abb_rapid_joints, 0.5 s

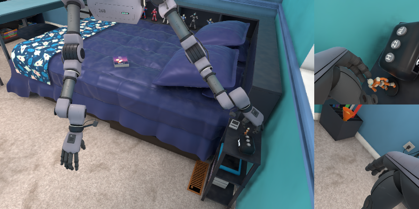R joints 35 -8 31 164 30 -166, 620 -61 -25, 0 0 -100, 100 0 0, 96, tips 15 -12 123, 26 105 124, 5 106 125, -16 106 122, -40 102 103. L joints 18 41 37 -1 -44 44, 372 784 66, -26 19 -95, -52 -85 -2, 34, tips 15 -23 124, 23 -71 125, 5 -72 125, -11 -40 67, -27 -38 60. Torso joints 370. Base. Camera 1173 309 810, -77 -3 -63, -10 99 7
T_ROB_R: MoveAbsJ [34.7,-8.0,31.4,163.8,30.0,-166.2], vmax, fine, tool0;
T_ROB_R: g_MoveTo 96.0;
T_ROB_R: Set_thumb [15.0,-12.0,123.1];
T_ROB_R: Set_index [25.9,105.4,124.4];
T_ROB_R: Set_middle [5.0,106.3,125.3];
T_ROB_R: Set_ring [-16.1,106.2,121.7];
T_ROB_R: Set_little [-39.7,102.0,103.2];
T_ROB_L: MoveAbsJ [18.0,40.7,37.3,-1.4,-44.4,44.0], vmax, fine, tool0;
T_ROB_L: g_MoveTo 34.0;
T_ROB_L: Set_thumb [15.0,-22.6,124.1];
T_ROB_L: Set_index [22.7,-71.3,125.2];
T_ROB_L: Set_middle [5.0,-71.9,124.8];
T_ROB_L: Set_ring [-11.3,-40.1,66.6];
T_ROB_L: Set_little [-27.0,-37.7,60.0];
Set_torso [370.0];
Set_base [0.0,0.0,0.0];

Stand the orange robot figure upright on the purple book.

T_ROB_R: MoveAbsJ [34.7,-8.0,31.4,163.9,30.0,-166.3], vmax, fine, tool0;
T_ROB_L: MoveAbsJ [24.8,38.4,31.3,-4.9,-48.8,50.5], vmax, fine, tool0;
T_ROB_L: Set_thumb [15.1,-21.8,124.5];
T_ROB_L: Set_index [22.7,-71.2,125.2];
T_ROB_L: Set_ring [-11.3,-40.8,66.0];
T_ROB_L: Set_little [-27.0,-37.5,59.8];
Set_base [-0.2,-0.1,0.0];
